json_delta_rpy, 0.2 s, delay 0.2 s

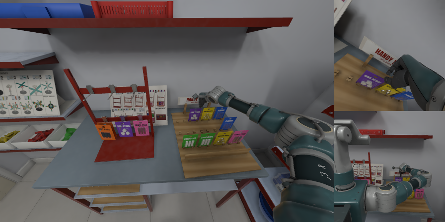R 732 -349 170, 22 -3 -97, 97 -13 22, 0, tips 15 37 125, 16 57 125, 6 43 74, -10 40 66, -22 39 59. Base. Camera 140 -19 628, 77 -12 -63, -16 -99 0

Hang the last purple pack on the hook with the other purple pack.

{}
